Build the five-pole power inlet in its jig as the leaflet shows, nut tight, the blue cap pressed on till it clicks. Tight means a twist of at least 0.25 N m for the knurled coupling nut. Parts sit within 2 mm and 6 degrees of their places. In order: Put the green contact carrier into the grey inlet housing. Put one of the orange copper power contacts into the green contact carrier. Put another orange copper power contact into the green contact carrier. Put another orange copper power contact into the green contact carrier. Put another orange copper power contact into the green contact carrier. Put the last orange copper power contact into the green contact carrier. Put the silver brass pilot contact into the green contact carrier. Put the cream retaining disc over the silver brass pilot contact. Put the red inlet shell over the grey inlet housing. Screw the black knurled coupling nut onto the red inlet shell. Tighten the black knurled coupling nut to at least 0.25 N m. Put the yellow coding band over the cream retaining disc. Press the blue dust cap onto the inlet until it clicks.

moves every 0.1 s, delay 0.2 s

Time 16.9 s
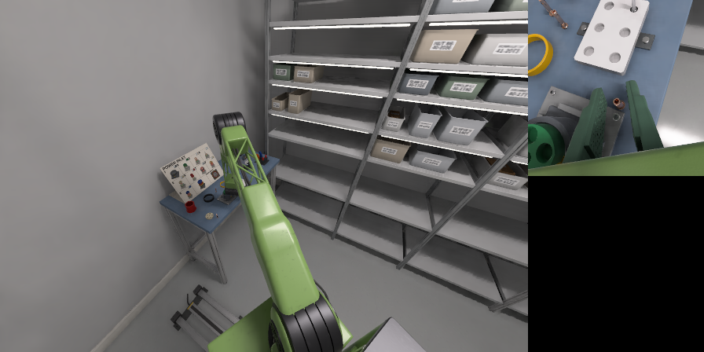C538 R449733501499571571600500501025e461577427

hold
hold
hold
hold
hold
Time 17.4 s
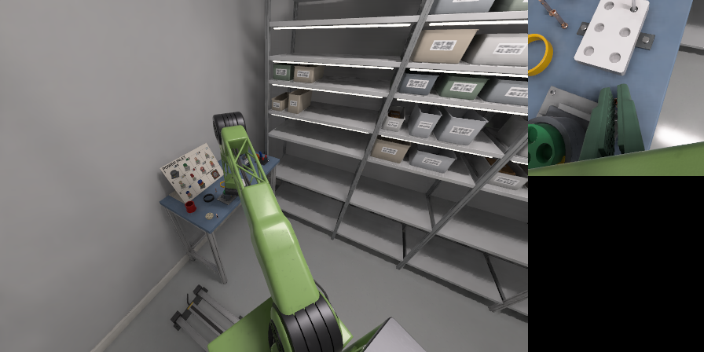C538 R449733501499571571600500501006e461577427

R500490500
R499479500
R495469498
R488465496500501500500
R477470493500503499500
R467478490500504499500
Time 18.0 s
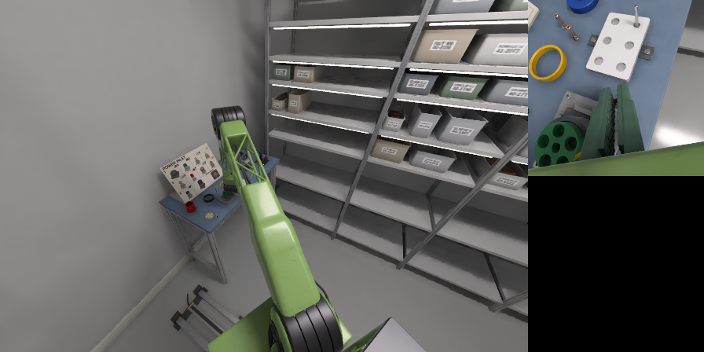C538 R445719500500571571600500500006e461566422

R461488489500504500500
R463493489500504500500
R473501492500503500500
R484508495500502500500
R493507498
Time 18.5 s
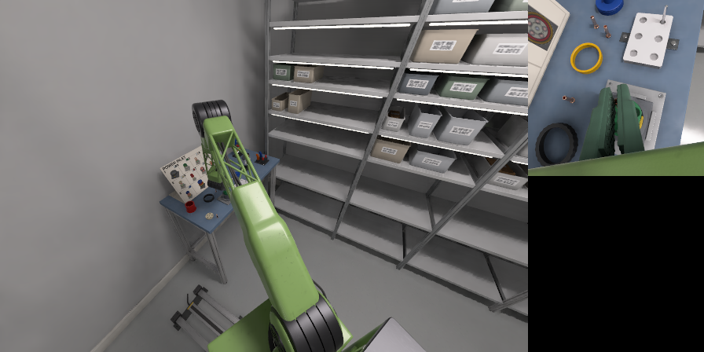C538 R428714495505571571600500494006e447562413

hold
hold
hold
R500503500
R501506500
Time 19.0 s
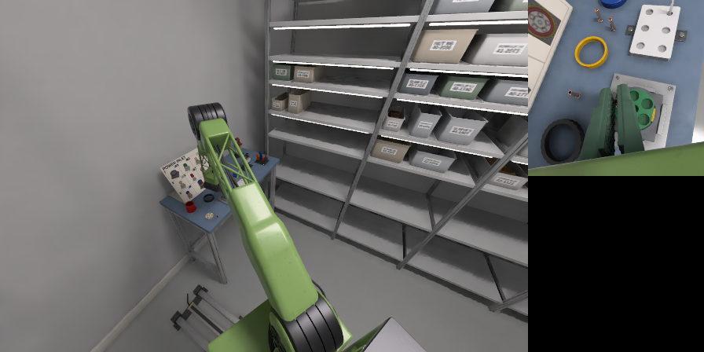C538 R426716494505571571600500493006e445564413

R501508501
R500507500
R500504500
R500501500
hold
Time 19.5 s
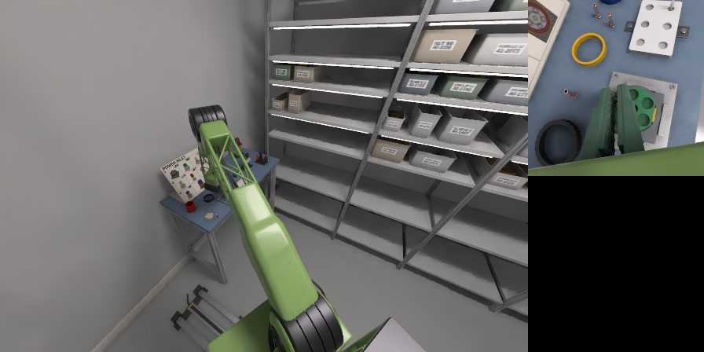C538 R427719494505571571600500493006e444566414

hold
R500501500500500500510
R500501500500500500505
hold
hold
R500494500
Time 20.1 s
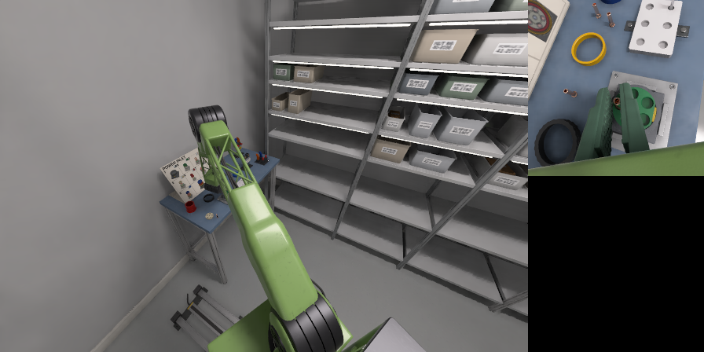C538 R427719494505571571600500493011e444566414

R500486500
R493484504500499500500
R481492512500498500500
R471504518500497500500
R467515520501496500500
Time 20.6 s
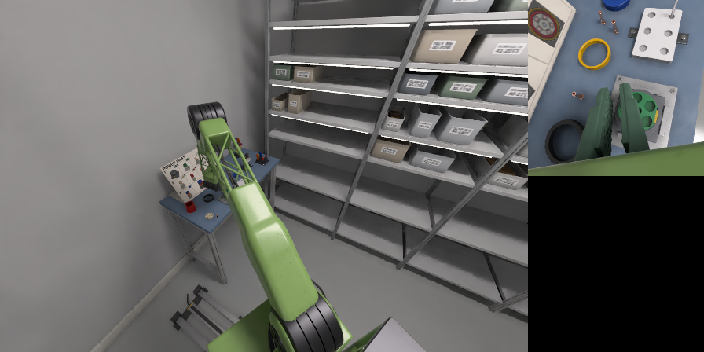C538 R421714498504571571600500495011e444564412

R466520520501496500514
R467520519501497500500
R475518514501497500500
R486517508
R495513504
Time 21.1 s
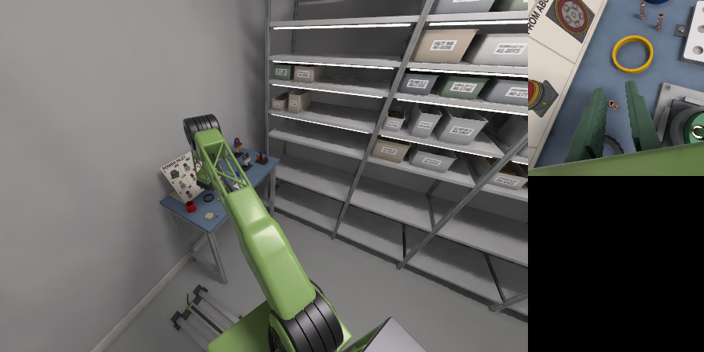C538 R406723506500570572600499501025e436578414

R498506501
hold
hold
hold
R500507499
R500514499
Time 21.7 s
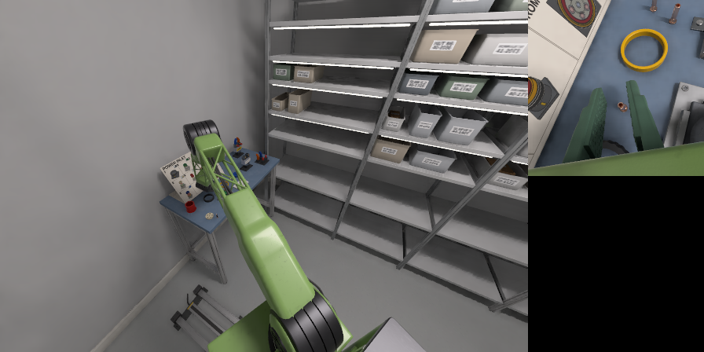C538 R404727507499570572600500501025e435581415

R500515500
R501510500
R501505499
hold
hold
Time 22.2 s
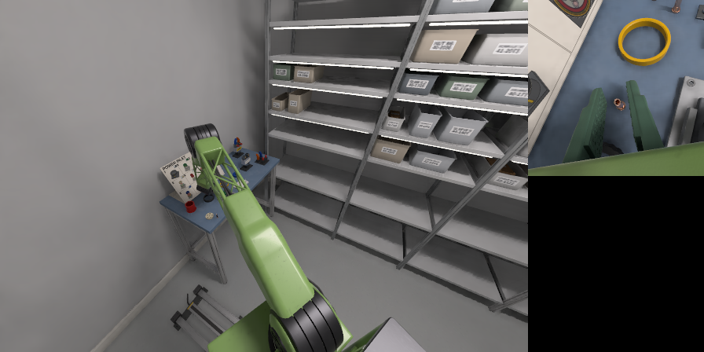C538 R405732507499570572600500501025e434586417

R500500500500500500475
hold
hold
hold
hold
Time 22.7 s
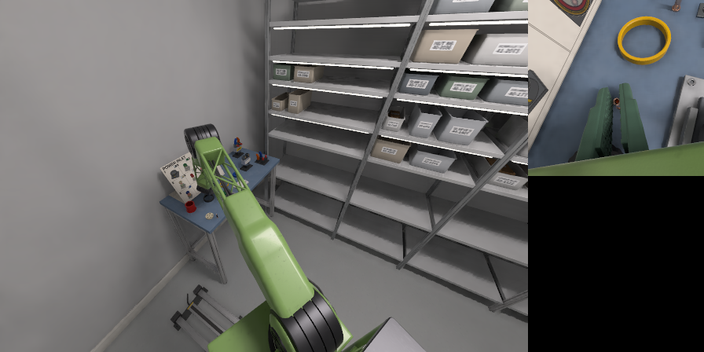C538 R405733507499570572600500501007e434586417

hold
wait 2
R500490499
R502479497
R508468492500502500500
R513464487500503500500
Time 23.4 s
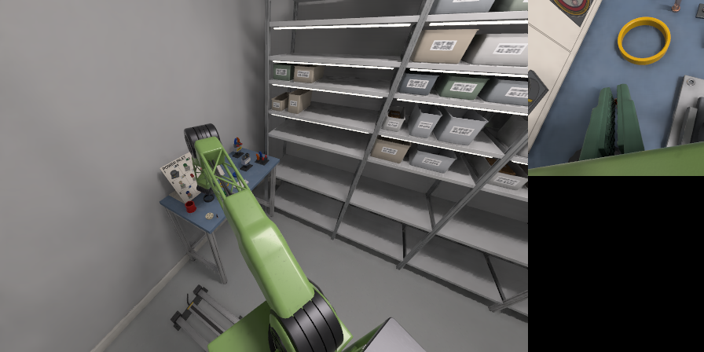C538 R405728506499569572600500501006e435582416

R518465482499504500500
R520470480499505500500
R516478484500504500500
R511486489500503500500
R506494494
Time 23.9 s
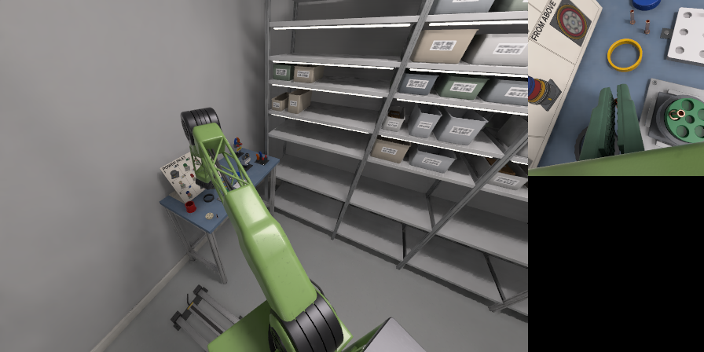C538 R413712498503570572600500495006e439564409

hold
hold
hold
R509500495
R519500489
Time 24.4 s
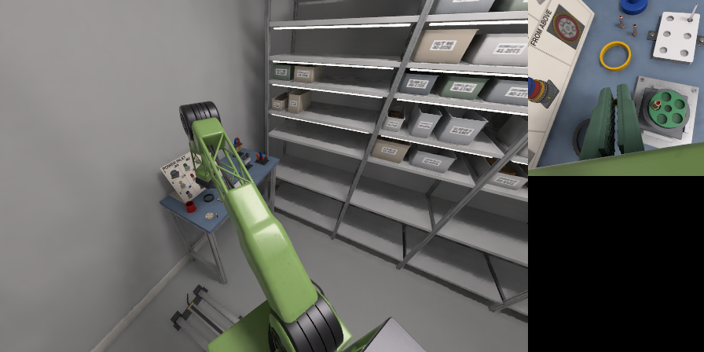C538 R416710496505570571600500493006e440562408

R526499485
R526502485
R518511489
R508519495
R502519499
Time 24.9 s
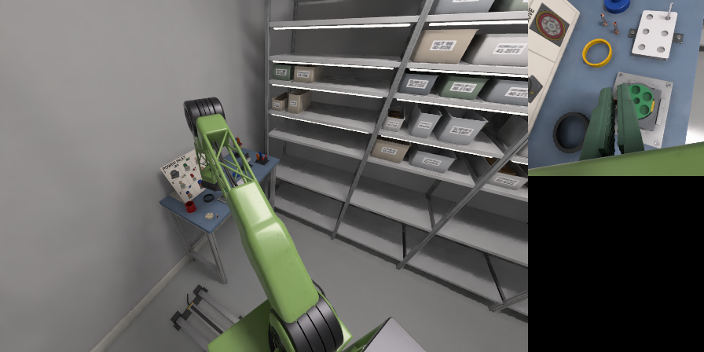C538 R427712489505570571600500493006e444559410

R501514500
R500509500
R499507500
R500505500
hold
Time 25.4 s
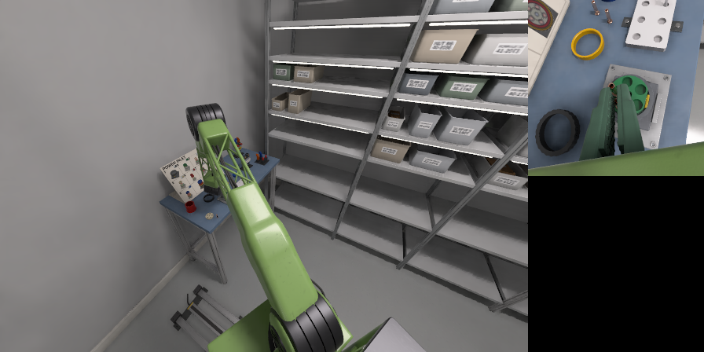C538 R427719489505570571600500493006e443565412

hold
hold
R500501500500500499510
R500501500500500499505
R500501500500500500500
hold
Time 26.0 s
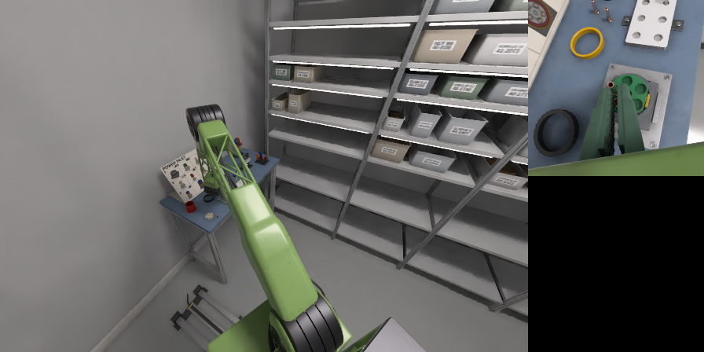C538 R427719489505570572600500493016e443565412

R500493500
R500480499
R498476489500499500500
R495482473499497500500
R493496460498496500514
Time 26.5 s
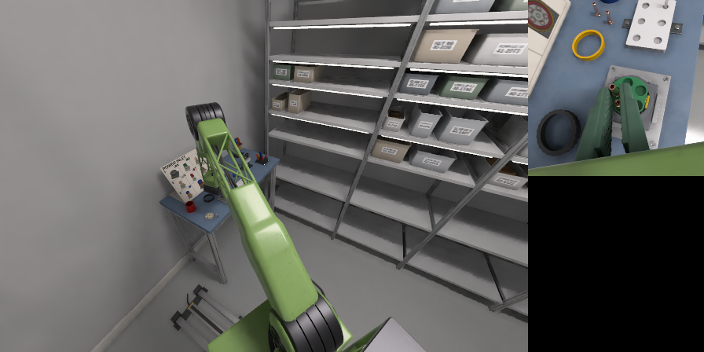C538 R427714488505570572600500493011e444559409

R492509454498495500500
R492518451498495500500
R491521451499495500500
R492520451499495500500
R492519452498495500500
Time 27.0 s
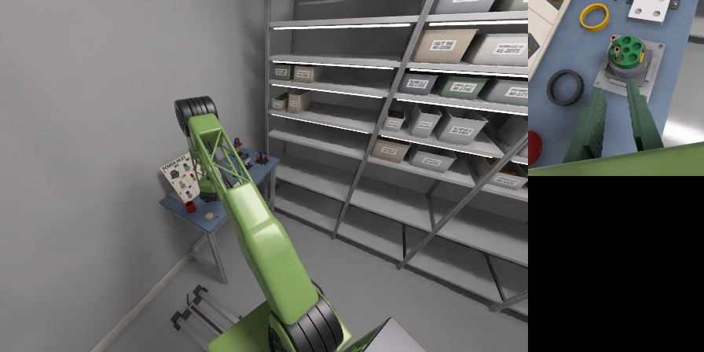C538 R423717462498572570600500503025e435558403

R493519461498496500500
R496519475499497500500
R498515489
R499507496
hold
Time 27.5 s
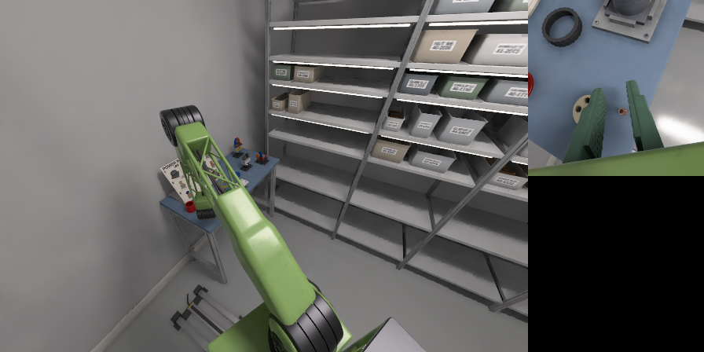C538 R420727445493573568600500509025e426565400

hold
hold
R501507500
R501514499
R500514500
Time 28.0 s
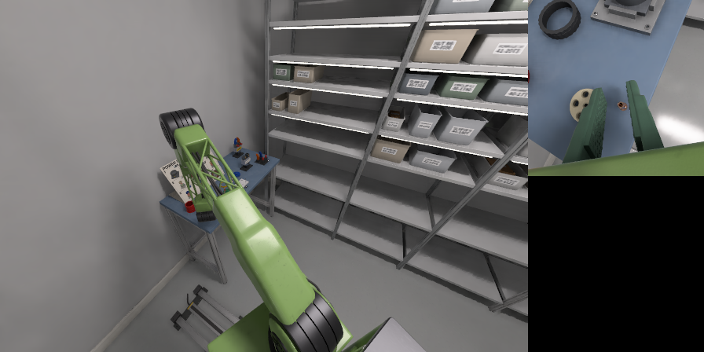C538 R420728445493573568600500509025e425567401

R499509500
R500505499
hold
hold
R500500501500500500475
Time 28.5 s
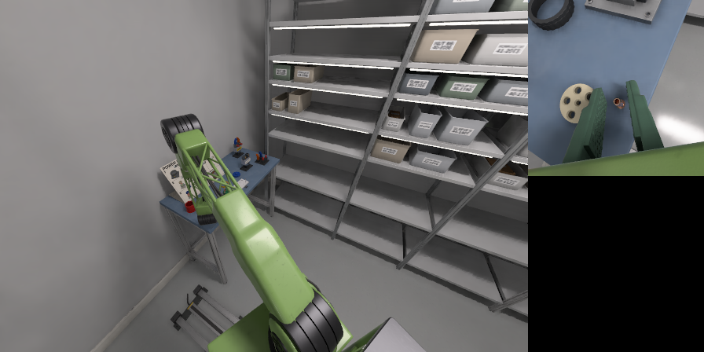C538 R420733444493573568600500509025e423571402

R500500501
hold
hold
hold
hold
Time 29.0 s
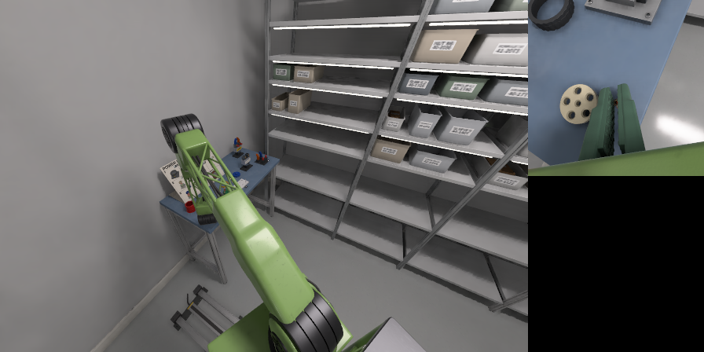C538 R420733444493573568600500509007e424571402

hold
hold
R501489502
R502477507500501500500
R508473520500504500500
R513475535499507500500
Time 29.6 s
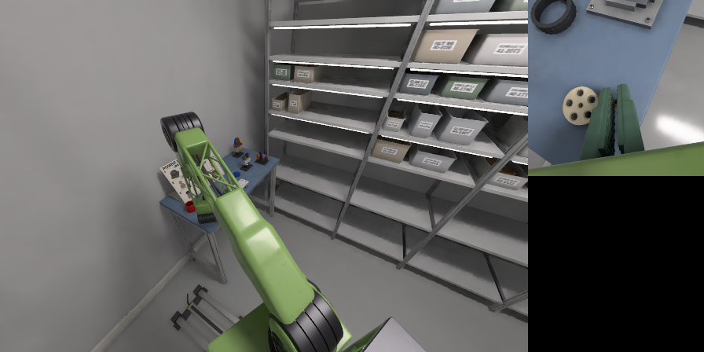C538 R420728446494573568600500509006e426566401

R516477543499509500500
R517477544500509500500
R516478543501509499500
R515479541500508499500
R512483532500506500500
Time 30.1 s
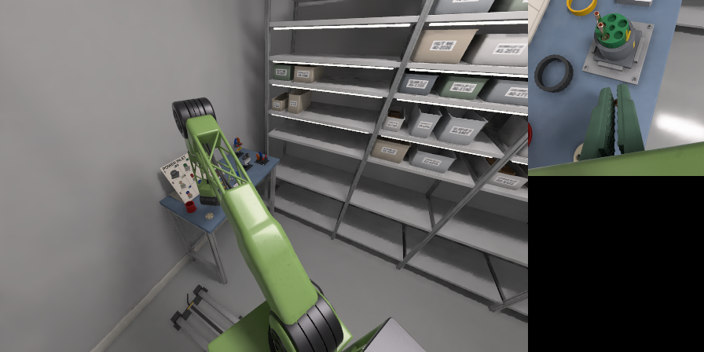C538 R429714470506573568600500492006e439556404

R508489522500504500500
R504494511500503500500
hold
R500499500501500500500
hold
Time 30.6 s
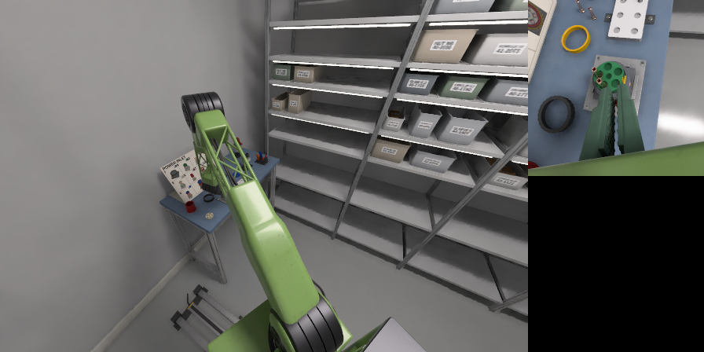C538 R432709478510573567599500486006e445553406

hold
R500500509
R500501519
R501504523
R500506521
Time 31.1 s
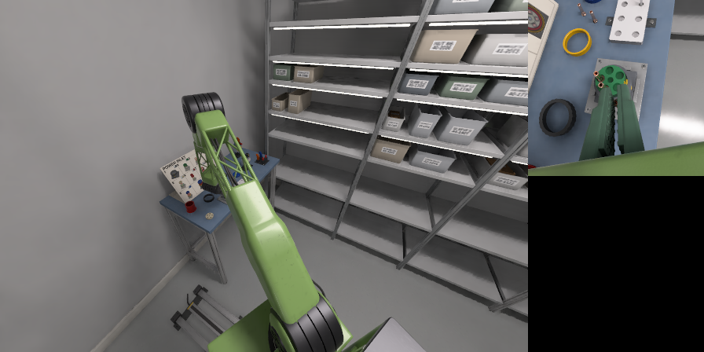C538 R432710482510573567599500486006e446554407

R500513512
R500519504
R500516501
R500510500
R500507500
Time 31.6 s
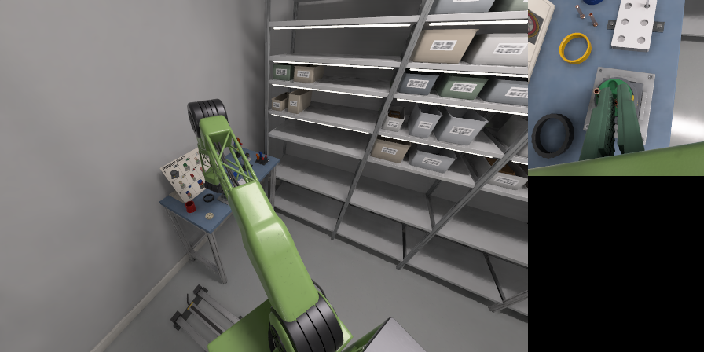C538 R432717488510573568599500486006e446562412

R500506500
hold
R500501500
R500501500
hold
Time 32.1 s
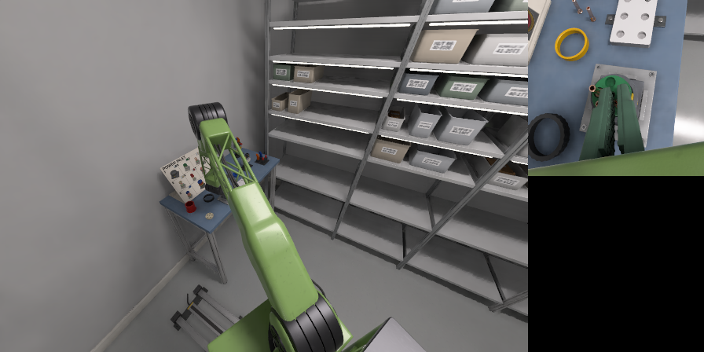C538 R432719488510573568599500486006e445564413

R500501500500500500510
R500501500500500500505
hold
hold
R500498500
R500487500
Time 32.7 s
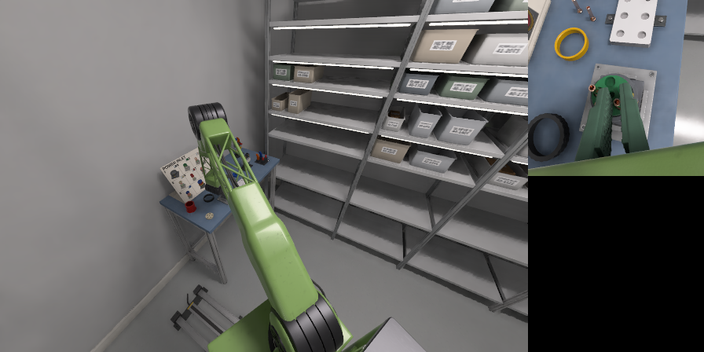C538 R432719488510573568599500486011e445564413

R500475503
R500474519500499500500
R499484537501498500540
R499498549502498500540
R499506552502498500540
